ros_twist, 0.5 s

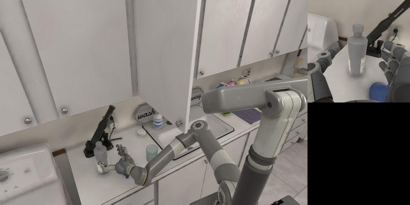R 639 395 201, 88 44 -15, 45 -89 0, 119, tips 0 -72 176, 30 69 179, 0 70 178, -30 70 178. Camera -237 467 1096, 79 -32 -52, -38 -92 -1

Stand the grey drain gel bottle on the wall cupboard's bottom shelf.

twist: {linear: {x: 0.016, y: 0.009, z: -0.011}, angular: {x: 0.00, y: 0.00, z: 0.00}}
gripper: {position: 0.109}
thumb: {thumb_x: 0.000, thumb_y: 0.010, thumb_z: 0.000}
index: {index_x: 0.000, index_y: -0.009, index_z: 0.000}
middle: {middle_x: 0.000, middle_y: -0.011, middle_z: 0.000}
ring: {ring_x: 0.000, ring_y: -0.010, ring_z: 0.000}
